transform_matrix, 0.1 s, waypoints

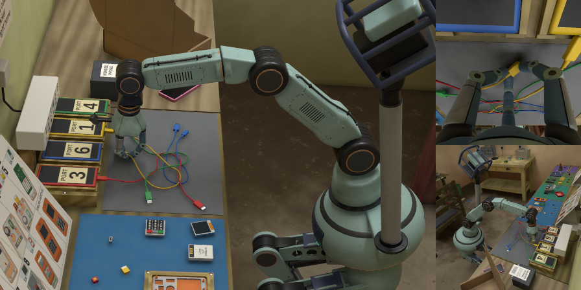R 623 23 21, 2 -1 -100, -48 -88 0, 15, tips 0 -9 145, 25 14 146, -7 5 146. Base. Camera 556 1529 1227, -9 -79 -61, -99 5 9
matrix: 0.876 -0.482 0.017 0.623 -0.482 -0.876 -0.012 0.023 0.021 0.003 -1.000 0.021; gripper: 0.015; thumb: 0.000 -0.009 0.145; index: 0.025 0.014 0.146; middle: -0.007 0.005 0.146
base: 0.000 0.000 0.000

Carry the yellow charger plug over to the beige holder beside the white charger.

matrix: 0.876 -0.482 0.009 0.623 -0.482 -0.876 -0.003 0.023 0.010 -0.002 -1.000 0.020; gripper: 0.001; thumb: 0.000 -0.003 0.142; index: 0.017 0.010 0.143; middle: 0.002 -0.001 0.140
